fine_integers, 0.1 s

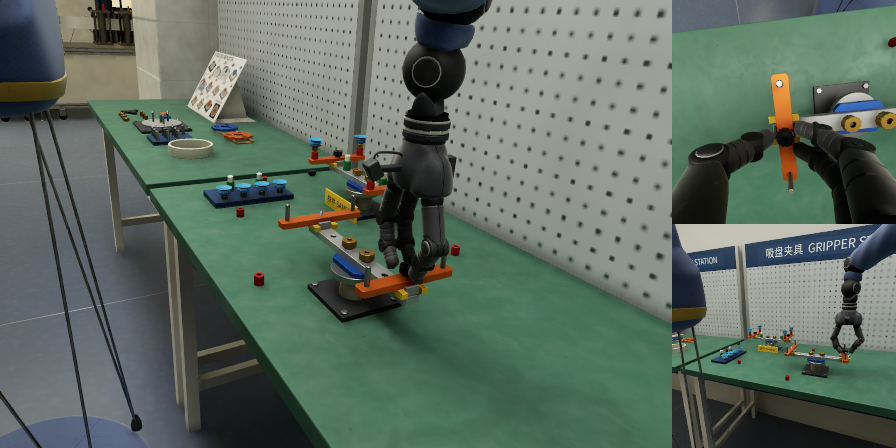R 570 -542 133, 1 0 -100, 13 99 0, 24, tips 0 -24 176, 15 23 178, -15 23 178. Base. Camera 152 -1046 446, 46 80 -38, 88 -48 6
57013,-54227,13314,2104,31288,-38,2409,0,-2381,17650,1517,2252,17813,-1517,2304,17846,0,0,0

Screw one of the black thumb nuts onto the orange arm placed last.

57077,-54188,13359,-4381,31037,-77,2381,0,-2361,17647,1517,2220,17808,-1517,2339,17839,2,-3,1
